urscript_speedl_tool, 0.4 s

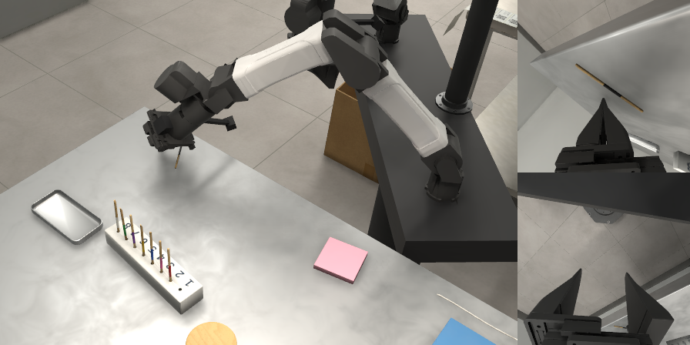R 185 778 1173, -4 100 0, 9 0 -100, 75. L -172 872 1010, -67 74 10, 41 47 -78, 0. Camera 885, 2 68 73, 100 -4 0

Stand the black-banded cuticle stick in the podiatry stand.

speedl(in_tool([0.000, 0.000, 0.000, 0.00, 0.00, 0.00]), a=5) # right
rq_move(0) # right
speedl(in_tool([0.027, 0.024, -0.034, 0.00, 0.00, 0.00]), a=5) # left
rq_move(255) # left
